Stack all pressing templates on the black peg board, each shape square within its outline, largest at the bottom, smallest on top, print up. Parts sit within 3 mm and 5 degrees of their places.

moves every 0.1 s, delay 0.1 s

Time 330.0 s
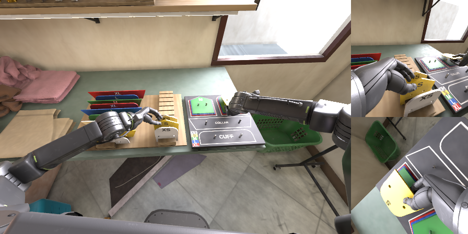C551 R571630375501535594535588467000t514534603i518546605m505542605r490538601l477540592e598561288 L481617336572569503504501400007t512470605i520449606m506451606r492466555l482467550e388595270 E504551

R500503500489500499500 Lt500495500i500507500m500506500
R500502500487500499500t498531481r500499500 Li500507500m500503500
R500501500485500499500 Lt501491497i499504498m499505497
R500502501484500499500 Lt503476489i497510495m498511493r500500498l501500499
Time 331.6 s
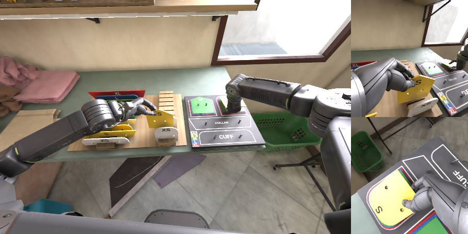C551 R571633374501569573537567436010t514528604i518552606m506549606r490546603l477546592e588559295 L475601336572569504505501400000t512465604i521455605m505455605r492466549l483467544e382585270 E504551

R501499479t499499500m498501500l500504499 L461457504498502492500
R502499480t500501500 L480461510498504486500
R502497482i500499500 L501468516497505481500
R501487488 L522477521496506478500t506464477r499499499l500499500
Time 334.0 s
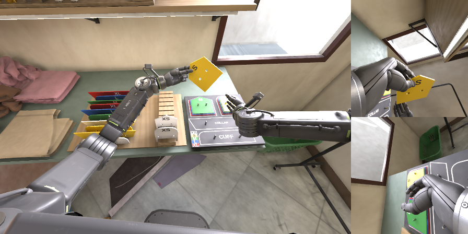C551 R556604358459507591573562528023t512521605i518557605m504558606r489558603l477560591e610554276 L513580373589464473463474411000t512465604i521455605m505455605r491464547l482465543e434603296 E504551

R491493495520485494500
R492493496520486494500
R491494496520486494500
R491494496520486494500e503518493
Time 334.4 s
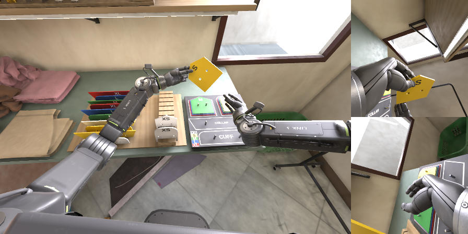C551 R553601357444491583571547553023t512521605i518557605m504558606r489558603l477560591e611558273 L513580373589464473463474411000t512465604i521455605m505455605r491464547l482465543e434603296 E504551

R490493496520485493500
R490493497520485493500
R488492498520485494500
R486492499519486494500
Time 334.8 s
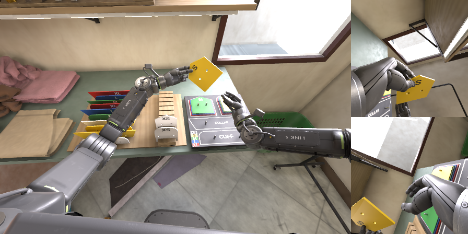C551 R549598356429478567562525574023t512521605i518557605m504558606r489558603l477560591e612564271 L513580373589464474463474411000t512465604i521455605m505455605r491464547l482465543e434603296 E504551

R484491500518487494500
R482490502515489495500 L499499499
R480490504512491496500
R485493504
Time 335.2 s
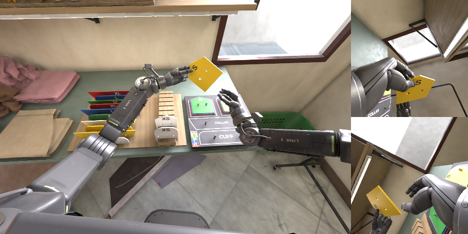C551 R544596356420472553553508585023t512521605i518557605m504558606r489558603l477560591e610565273 L513580373589464474463474411000t512465604i521455605m505455605r491464547l482465543e434603296 E504551

hold
hold
hold
hold
hold
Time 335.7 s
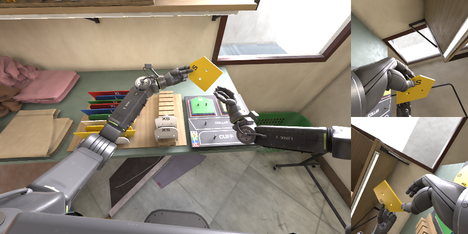C551 R541594357417470547549501587023t512521605i518557605m504558606r489558603l477560591e608566276 L513580373589464473463474411000t512465604i521455605m505455605r491464547l482465543e434603296 E504551

R499499499
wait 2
R496498500502501500500
R492497501503503499500
R484495505504504499500 L498499499
R478492509504504499500
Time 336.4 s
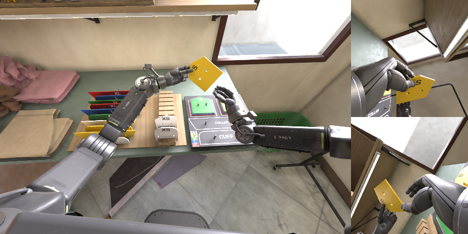C551 R539594357418470548550500586023t512521605i518557605m504558606r489558603l477560591e608566276 L513580373589464473463474411000t512465604i521455605m505455605r491464547l482465543e434603296 E504551

R474491512503503499500e481502520
R474490513t500504500i500498500m500496500r500496500l500497500
R478491511t500506500i500496500m500494500r500494500l500495500
R482492509i500496500r500494500
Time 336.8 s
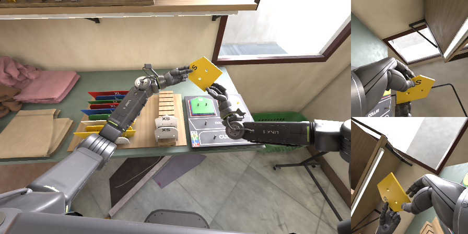C551 R532591361419469549553496585021t512523605i518557605m504556606r489556603l477558592e603567282 L513580373589464474463474411000t512465604i521455605m505455605r491464547l482465543e434603296 E504551

R489495505t500505500i500495500m500494500r500494499l500495500 L500498498
Rt500505500i500495500m500494500r500494500l500495500
Ri500495500m500494500r500494500l500495500
Rt500505500i500495500m500494499r500495500l500495500
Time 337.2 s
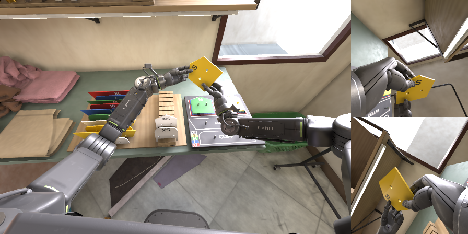C551 R528590364419469550553496585006t512530605i518550605m504548606r489548603l477551592e600567285 L513580373589464474463474411000t512465604i521455605m505455605r491464547l482465543e434603296 E504551

Rt500505500i500495500m500494499r500494500l500495500
Rt500505500i500495500l500495500
Rt501508497i500496498m500499499r500496500l500494500 Li494519490m498520487r500499500
Rt503522490i499489495m500496497
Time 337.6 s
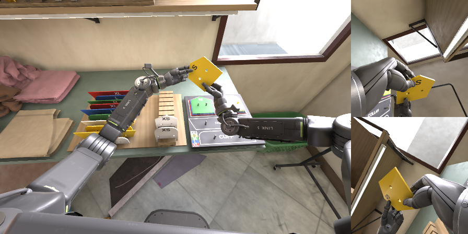C551 R528590364419469550553496585001t512532605i518547606m504544606r489542603l476545592e600567285 L513580373589464473463474411000t512465604i521455605m505455605r491464547l482465543e434603296 E504551

Rt505534480i499483491m501492495
Rt505535477i499480489m501490494 Lt504471485i496514493m498516491
R500500500t504533479i499479489m501488494r501494497l500499500 L500501500t501490496i498505498m500506497
R501501500r501493497 Lt500501500i501500500m500499500
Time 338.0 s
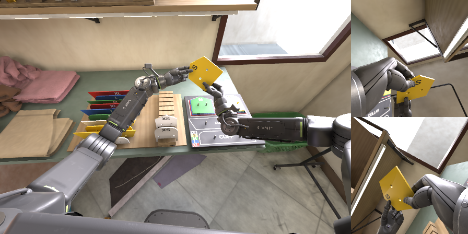C551 R528590364419469550553496585000t514536603i516547605m505545605r489542603l477542592e600567285 L513580373589464474463474411000t512466604i518455605m506455605r491464547l482465543e434603296 E504551

Ri500478489 L500501500t500501500i504499500
R500500500 L500500500t500501500i501498500m499498500
Rm503491495r501499499 Lt500501500i501497500m500497500
L498500500t500505500i500494500m500494500r500501501l500500501
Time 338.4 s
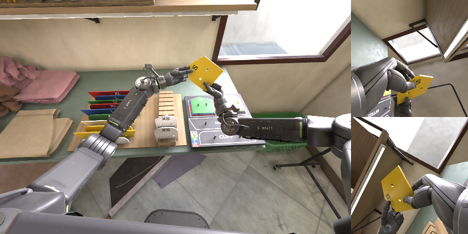C551 R529590364419469550553496585000t515536603i517548605m502542605r489538601l476542592e600567285 L514581373589464473463474411004t512469605i520453605m505453605r491464547l482465543e435603296 E504551

L490503502t501506499i500493500l500501503
Rt500531480i499477488r500498499 L480508505i499496500r500502503
L468514506502499502500t501502500r500502504l501502503
R499500499 L460519505504499505500r500501505l501502503
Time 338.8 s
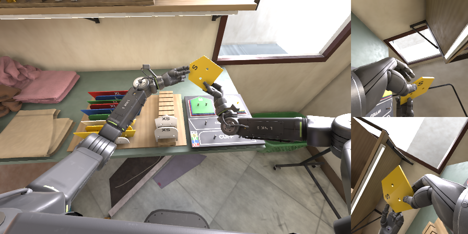C551 R529590364419469550553496585000t516536603i517548605m505543605r490538601l476542592e599567285 L510582375589464473463474411014t513474604i520447605m506448605r491465549l482466546e434603296 E504551

R500501500498500501500 L462521497508499510500
R501502501496500503500 L468520488511498514500r500500503
R502504503492500505500t498531480r501498499 L476518481514498517500l500500501
R503506504489500506500 L480516477514497518500r500500502
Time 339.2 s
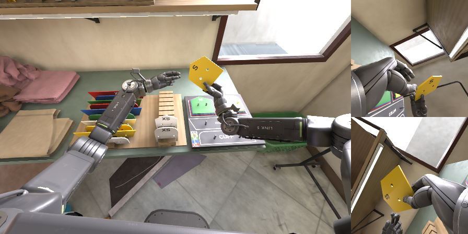C551 R529591365420469551553501585000t516536603i518548606m505543605r489538601l476542592e600568285 L498590373594480473469479407014t513474605i520447605m506448605r492466554l482468549e424604292 E504551

R503508505486500508500 L482514475514497519500
R504509506484500509500m500490494r501496498 L482512474513496520500l500499501
R504509506482500509500 L482510473511495520500
R504510506481501510500t497531481 L481508472510494521500
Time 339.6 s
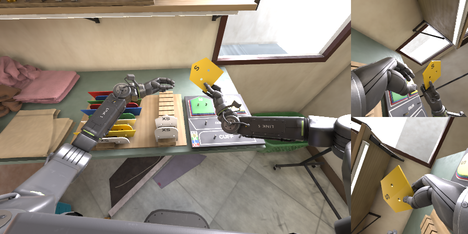C551 R531594367423470556552521583000t516536603i518548606m504543605r490538601l476542592e601567284 L492596366597505476477487403014t513474605i520447605m506448605r492466556l482467550e412604286 E504551

R504510506481502510500e500492502 L481506471509494521500
R503510506481502510500 L481505470508493521500
R503510506481502510500 L481503471507493521500
R503510506481503510500 L481502471506492521500
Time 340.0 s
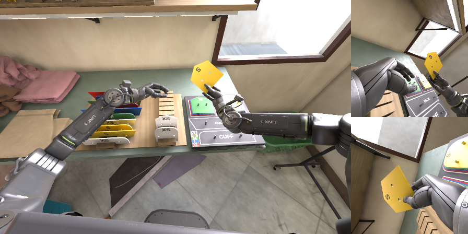C551 R532597370427473562550541576000t515536604i518548606m503543605r490538601l476542592e601565284 L486599358595527485486492401014t513474605i520447605m506448605r492466556l482467550e400600282 E504551

R503511505480504511500 L482503471505492521500
R502510505480505511500t496531481 L483507471505491520500
R501510504480506511500 L487516474505491519500
R500510504481507510500 L491523478504492516500
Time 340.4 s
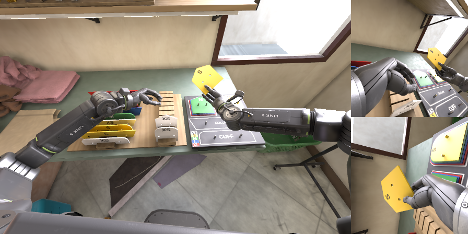C551 R533602372434480572546565560000t515536604i518548605m503543605r490538601l476542592e601562285 L479602348586552498499497400014t513474605i520447605m506448605r492466556l482467550e388592274 E504551

R500510503481508510500 L497527484503495512500
R499511502481509509500 L501524490
R498510501481510509500 L502517495
R497509500481512508500
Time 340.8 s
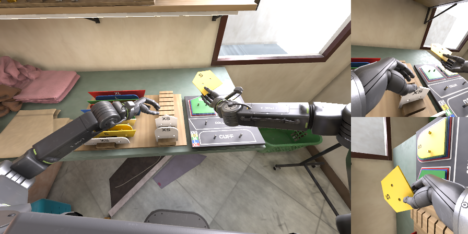C551 R533606374443490581542581540000t515536604i518548605m503543605r490538601l476542592e598559288 L478610345580560503504500400014t513474605i520447605m506448605r492466556l482467550e388595270 E504551

R496508499482513507500t495531481
R494508498483514507500
R494508497484515506500
R493510497484516505500
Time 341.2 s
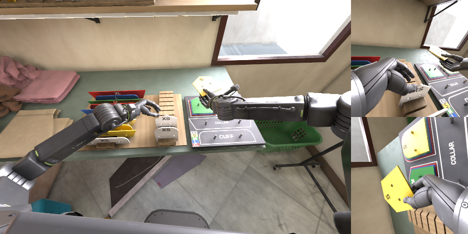C551 R532609374454500589539590520000t514536604i518548605m503543605r490538601l476542592e595555291 L478611345580560503504500400014t513474605i520447605m506448605r492466556l482467550e388596270 E504551

R493511497484516505500
R493514497484516505500
R493518496485515505500
R494522496486514505500
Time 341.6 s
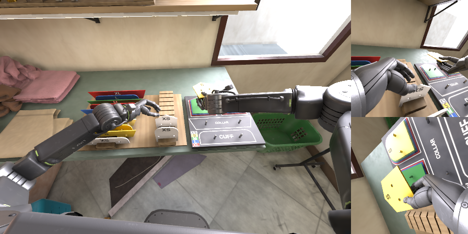C551 R531614374471515594535594496000t514535604i518548605m503543605r490538601l476542592e589554295 L478611345580560503504500400014t513474605i520447605m506448605r492466556l482467550e388596270 E504551

R495528497488512504500
R496532498490510503500
R498530498493507502500t495531481r501495497
R499524498
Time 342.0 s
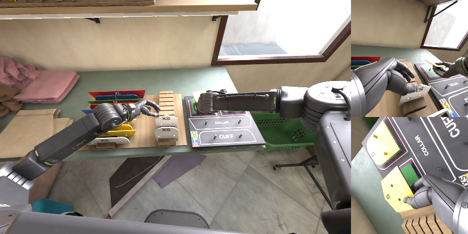C551 R529623373482526595529593479000t514535604i518548605m503543605r490538601l476542592e583557298 L478611345580560503504500400014t513474605i520447605m506448605r492466556l482467550e388596270 E504551

R499514498
Rr502497498
hold
R501500499
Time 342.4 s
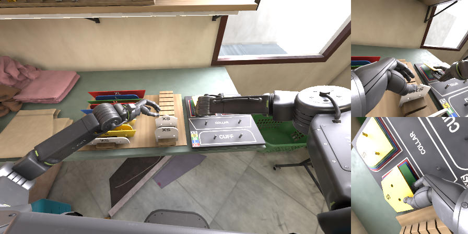C551 R529629373484528595528593477000t514535604i518548605m503543605r490538601l476542592e580561299 L478611345580560503504500400014t513474605i520447605m506448605r492466556l482467550e388595270 E504551

Rr501495497
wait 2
L501499499
R501499499 L502499499
R502499499
hold
